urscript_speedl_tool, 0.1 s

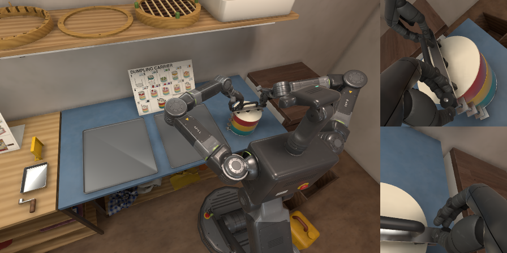R 476 790 834, -1 100 1, 14 -1 99, 5, tips 18 37 123, 23 55 125, 6 60 126, -10 42 57, -22 41 52. L 296 792 780, 1 100 0, -96 1 -30, 19, tips 15 -31 124, 25 -65 126, 7 -64 126, -10 -43 56, -22 -42 51. Base. Camera 985, 4 78 63, 100 -5 0

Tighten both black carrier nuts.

speedl(in_tool([0.000, 0.000, 0.000, 0.00, 0.00, 0.00]), a=5) # right
rq_move(174) # right
set_thumb([-0.002, -0.022, 0.000]) # right
set_index([0.004, 0.017, 0.004]) # right
set_middle([-0.001, 0.017, -0.001]) # right
set_ring([0.001, 0.021, 0.001]) # right
set_little([-0.009, 0.006, -0.018]) # right
speedl(in_tool([0.000, 0.000, 0.000, 0.00, 0.00, 0.00]), a=5) # left
rq_move(199) # left
set_thumb([0.000, 0.009, 0.001]) # left
set_index([-0.002, -0.018, 0.001]) # left
set_middle([0.004, -0.018, 0.002]) # left
set_ring([0.000, 0.000, 0.000]) # left
set_little([0.000, 0.000, 0.000]) # left
set_base([0.000, 0.000, 0.00])
